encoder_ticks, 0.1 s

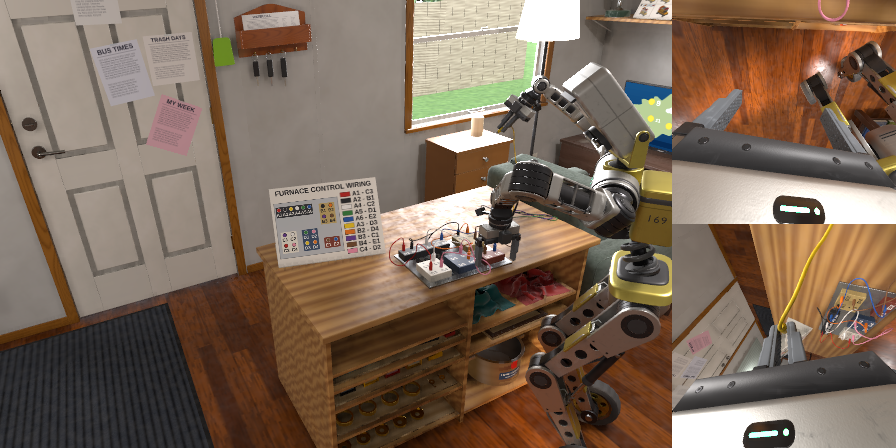R joints 86 77 -49 93 92 -92 127, 474 -426 408, 56 18 -81, -80 39 -47, 11. L joints -49 137 39 130 -78 57 -154, 330 190 169, 0 0 -100, -72 -70 0, 110. Torso joints 360. Base. Camera 78 1572 990, 46 -77 -45, -87 -49 -5
3031,2922,1490,3109,3094,1006,3491,11,1490,3612,2497,3531,1155,2700,291,110,360,0,0,2048

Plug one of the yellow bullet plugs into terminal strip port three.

3144,2823,1506,3038,3015,855,3437,0,1489,3611,2497,3531,1155,2700,290,110,360,0,0,2048
